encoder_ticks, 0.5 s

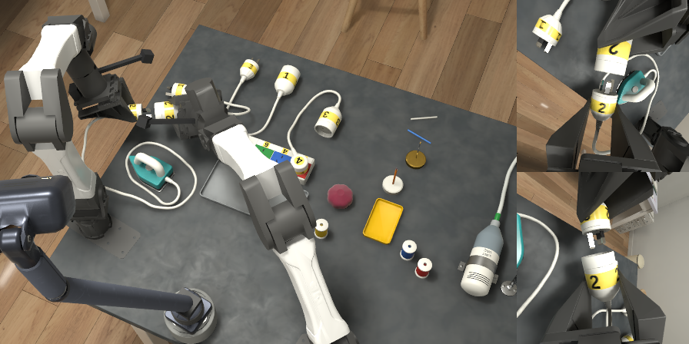R joints 60 45 73 9 88 105, 345 286 89, 37 70 -61, 52 39 76, 45. L joints -34 -1 114 79 75 96, 291 352 103, -3 -32 -95, -75 -62 23, 36. Camera -251 -406 1346, 39 31 -87, 54 -84 -5
2729,2560,2884,2152,3051,3243,45,1661,2038,3351,2942,2904,3135,36

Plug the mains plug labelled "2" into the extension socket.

2729,2560,2884,2152,3052,3243,35,1679,2029,3375,2917,2891,3153,26
